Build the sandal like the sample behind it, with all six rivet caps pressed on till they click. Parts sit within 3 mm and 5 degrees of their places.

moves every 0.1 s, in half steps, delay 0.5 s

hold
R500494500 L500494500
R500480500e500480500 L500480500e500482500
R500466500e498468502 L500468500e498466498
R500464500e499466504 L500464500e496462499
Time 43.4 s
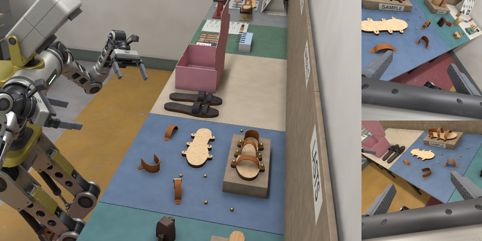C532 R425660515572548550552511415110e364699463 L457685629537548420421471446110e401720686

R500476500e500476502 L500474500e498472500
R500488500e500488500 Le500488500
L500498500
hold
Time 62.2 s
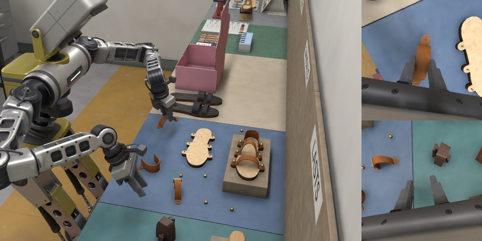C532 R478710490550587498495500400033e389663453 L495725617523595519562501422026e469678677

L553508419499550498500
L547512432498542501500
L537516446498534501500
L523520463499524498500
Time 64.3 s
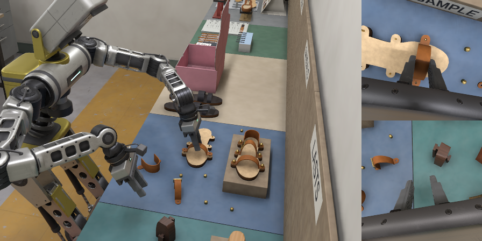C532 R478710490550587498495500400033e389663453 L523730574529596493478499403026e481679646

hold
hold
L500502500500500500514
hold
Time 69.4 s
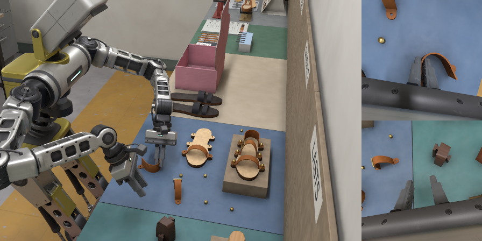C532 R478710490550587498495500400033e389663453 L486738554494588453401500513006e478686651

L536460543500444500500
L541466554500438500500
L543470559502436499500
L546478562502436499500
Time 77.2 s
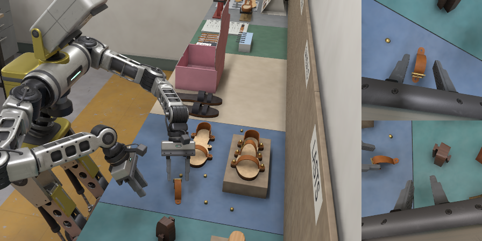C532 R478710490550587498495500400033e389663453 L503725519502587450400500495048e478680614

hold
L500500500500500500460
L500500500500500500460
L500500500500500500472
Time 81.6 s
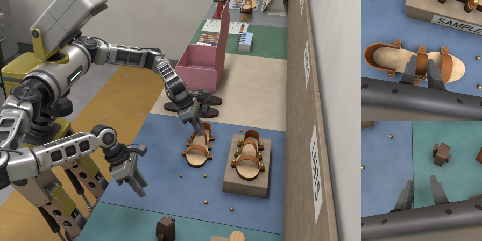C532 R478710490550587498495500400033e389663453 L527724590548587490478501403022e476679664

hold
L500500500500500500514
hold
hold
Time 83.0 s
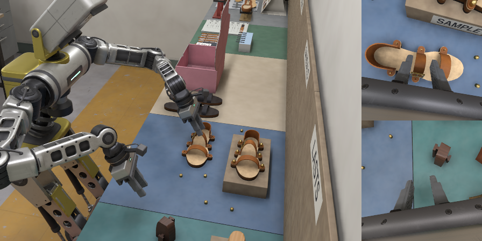C532 R478710490550587498495500400033e389663453 L526721589547588490478501403036e477678662

L462544405504500518500
L468554422501500516500
L477560444500500513500
L485556467501500510500
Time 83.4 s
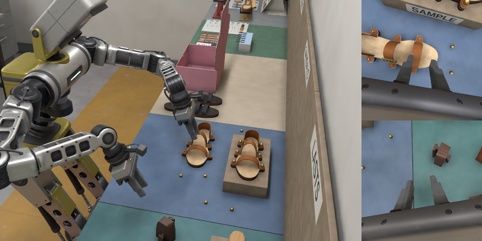C532 R478710490550587498495500400033e389663453 L518716569535593493478501402033e482676643

L492544482501500508500
L496528493
L500512500
hold
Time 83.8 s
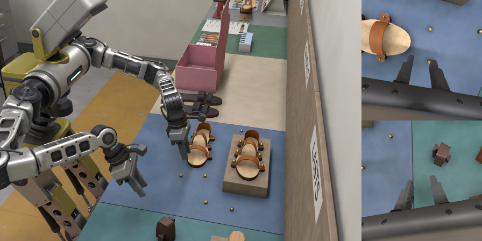C532 R478710489550587498495500400033e389663453 L510725549523597496478501402033e480678622

hold
L500500500
L500506500
L499518498502502499500
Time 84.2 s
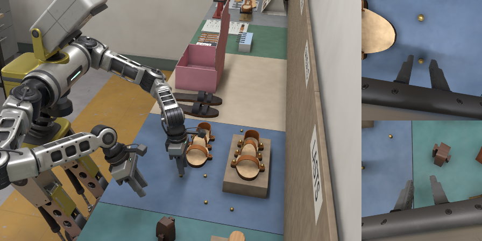C532 R478710490550587498495500400033e389663453 L508734545516599496478500402033e478682616

L499524498
L500524500
L500518500
L500512500
L500508500
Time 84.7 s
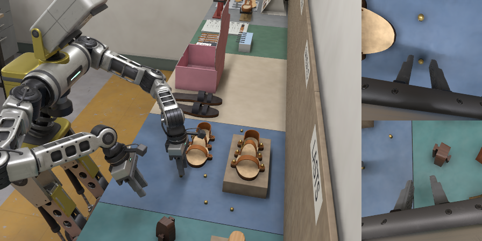C532 R478710490550587498495500400033e389663453 L508735545517599496478500402033e478682616

hold
hold
L500500500500500500468
hold
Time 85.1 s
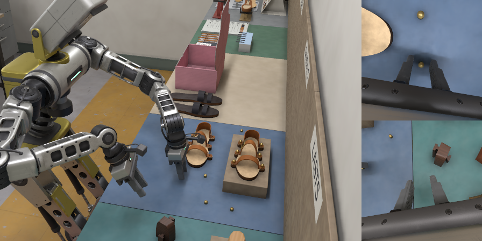C532 R478710490550587498495500400033e389663453 L508740545517598497478501403033e477684615

hold
hold
hold
hold
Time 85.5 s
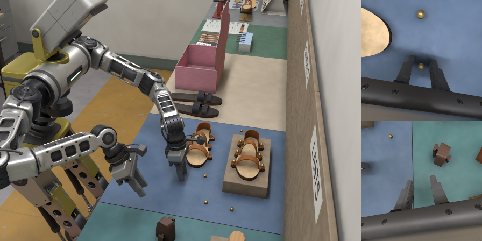C532 R478710490550587498495500400033e389663453 L508741545517598497477501403033e477684615

L500482500
L500462500
L504440507
L510426518
L522422539
L532432559
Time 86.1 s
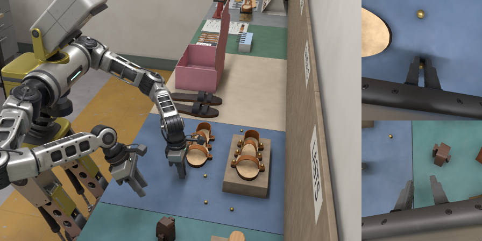C532 R478710490550587498495500400033e389663453 L508741545517598497477501403011e477684615

L540448575
L545462584
L549476589
L549486589
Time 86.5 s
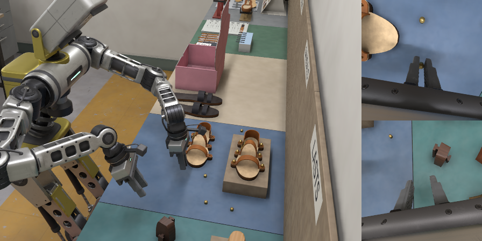C532 R478710489550587498495500400033e389663453 L509729546517598496477500403011e479679617

L551496590
L551506590
L549516589
L546524588500498500500
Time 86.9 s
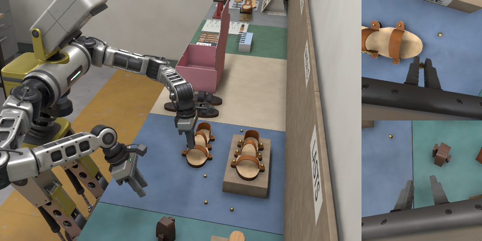C532 R478710490550587498495500400033e389663453 L517717561517598496477500403011e483674630

L544534582
L539544573
L531550555
L521550537
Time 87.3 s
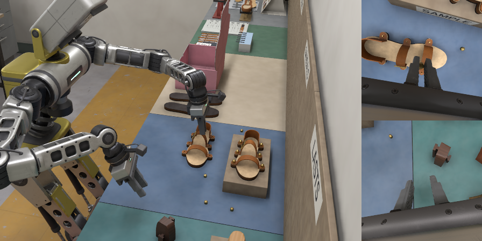C532 R478710490550587498495500400033e389663453 L528716581517599497477500403011e483673644

L511544520
L505532509
L501518502
hold
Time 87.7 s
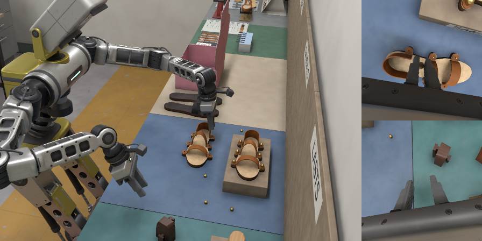C532 R478710490550587498495500400033e389663453 L537723598517599496478500402011e480675654

hold
L500500500
hold
L498502501
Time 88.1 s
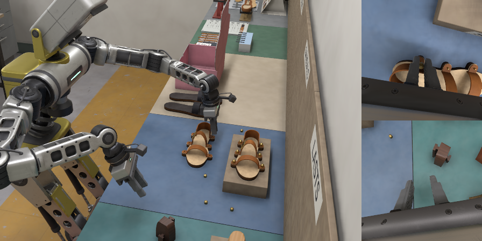C532 R478710490550587498495500400033e389663453 L540732604517599497478500402011e479678656

L498506501
L499508503
L498508501500502500500
L498508501
L500506500
L502506499
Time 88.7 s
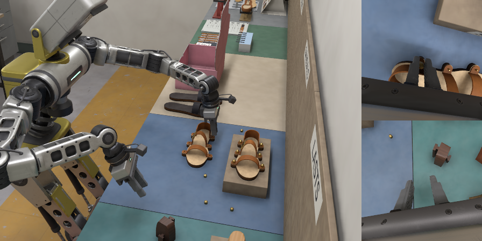C532 R478710490550587498495500400033e389663453 L540733604517599497478500402011e479678656

L500506500
L500506500
L500504500
L500504500
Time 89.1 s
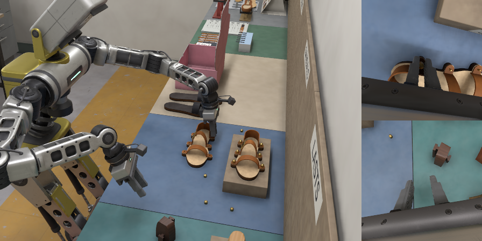C532 R478710490550587498495500400033e389663453 L540735604517599497477500403011e479679656

hold
hold
L500500500500500500510
L500500500500500500508
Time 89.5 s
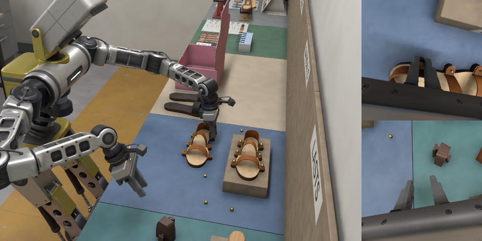C532 R478710490550587498495500400033e389663453 L540736604517598496477500403011e478680656

hold
hold
L500498500
L500490500
L500482500
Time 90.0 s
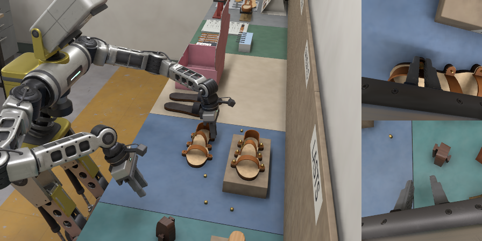C532 R478710490550587498495500400033e389663453 L540736604517598496477500403018e478680656

L498484501
L498490501498500501500
hold
hold
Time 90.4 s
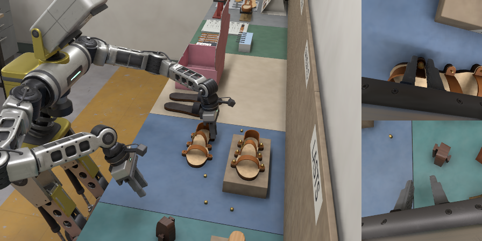C532 R478710490550587498495500400033e389663453 L540736604517599497477500403019e478680656

hold
L500500500500500500481
hold
hold
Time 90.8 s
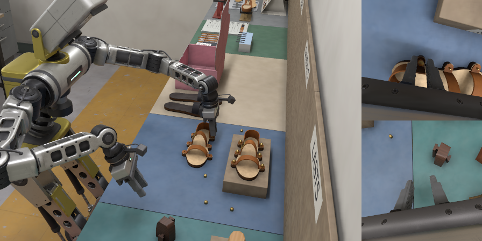C532 R478710490550587498495500400033e389663453 L540733604517598496477500403019e478679656

hold
L500504500
L500512500
L500518500
L498524501
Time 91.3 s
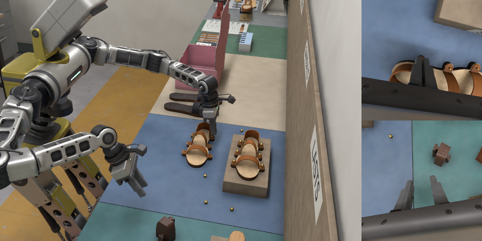C532 R478710490550587498495500400033e389663453 L540733604517598496477500403000e478679657

L498532501
L498538501
L498538501
hold
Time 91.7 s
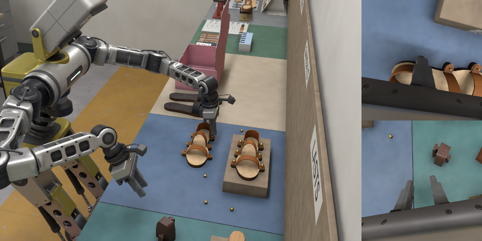C532 R478710490550587498495500400033e389663453 L540734604517598495477499403000e478679656

hold
L498518501
L497496499
L497472491
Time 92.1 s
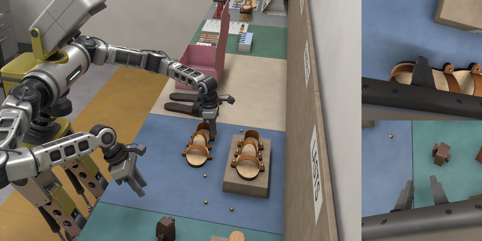C532 R477710490550587498495500400033e389663453 L540734604518598495478499403000e478679656

L495450474499500498533
L490448446499500496500
L487458422498500494500
L485472406500500494500
L484482402500500494500
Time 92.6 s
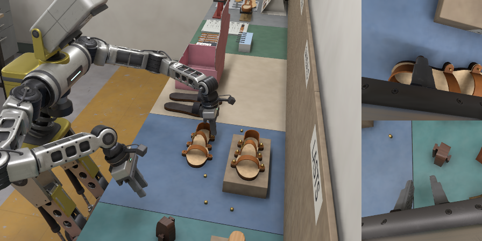C532 R478710489550587498495500400033e389663453 L540733604517599496477500403000e478679656

L481492401498500494500
L481498401498500494500
L483508400498500494500
L484514402498500494500
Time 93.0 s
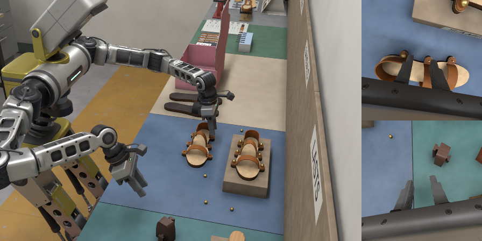C532 R478710490550587498495500400033e389663453 L538723591520598495477499403033e481676651

L484522408498500494500
L484528415498500494500
L488536432498500494500
L492538452
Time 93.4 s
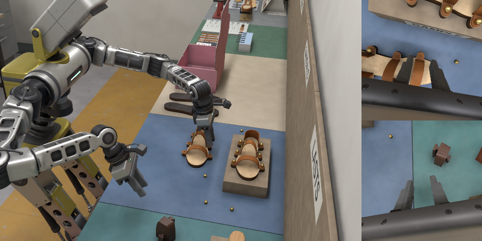C532 R478710490550587498495500400033e389663453 L534722570524597494477500403033e483674636

L495536472499500496500
L497528486
L499516496
hold
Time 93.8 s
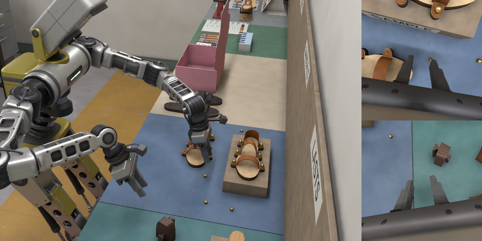C532 R478710490550587498495500400033e389663453 L530727550527596493477500403033e480675619

hold
hold
L502512499
L504522499
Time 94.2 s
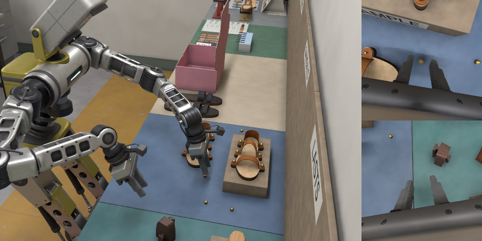C532 R478710490550587498495500400033e389663453 L529734545530595493478500403033e478678612

L504526499
L501522497
L499516498
L500510500
hold
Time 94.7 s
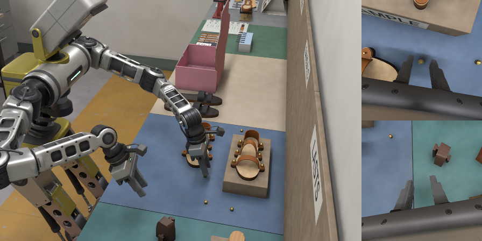C532 R478710490550587498495500400033e389663453 L530735545530595493478500403033e477679611

hold
L500500500500500500467
hold
hold
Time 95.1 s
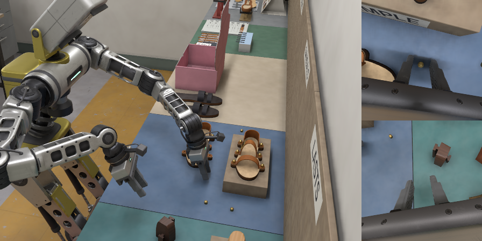C532 R478710490550587498495500400033e389663453 L530740544530595493477500403033e476680610

hold
hold
hold
L501484502
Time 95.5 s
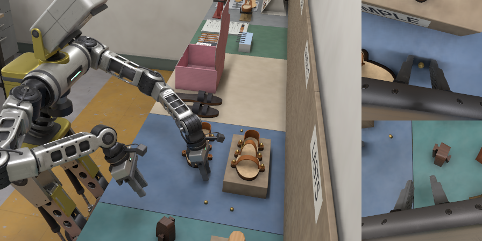C532 R478710490550587498495500400033e389663453 L530740545530595493478500403033e476681610

L501464508
L504446524
L506438544
L510440568
L512454587
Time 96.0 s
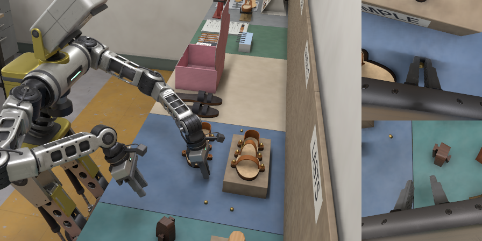C532 R478710490550587498495500400033e389663453 L530740545530595493477500403011e476681610

L514470599500498500500
L515486601
L514502599
L514516590
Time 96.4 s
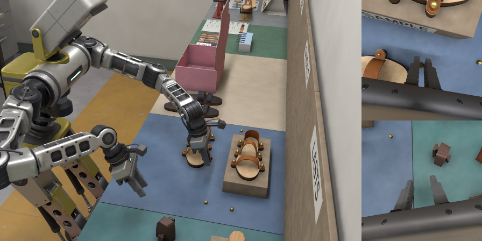C532 R478710490550587498495500400033e389663453 L531728551530595493477500403011e480677617

L510528575
L508536554
L506536530502500499500
L502530512
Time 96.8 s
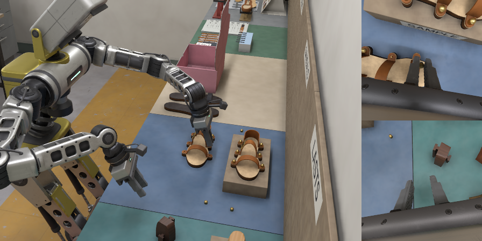C532 R478710490550587498495500400033e389663453 L534723572530595493478499402011e482675637

L501518504
hold
hold
hold
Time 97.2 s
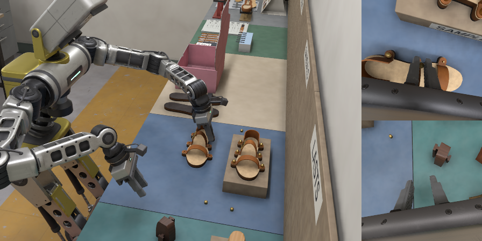C532 R478710490550587498495500400033e389663453 L536729587530595493478500402011e480678651

L498504501
L496506501499500503500
L498510501
L500510500
L498508501500502500500
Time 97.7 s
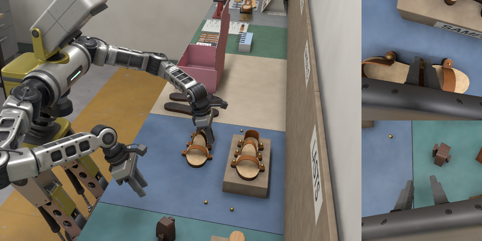C532 R478710490550587498495500400033e389663453 L536732588530595494478500402011e480679651

L498506501
L500506500
L500506500
L500506500
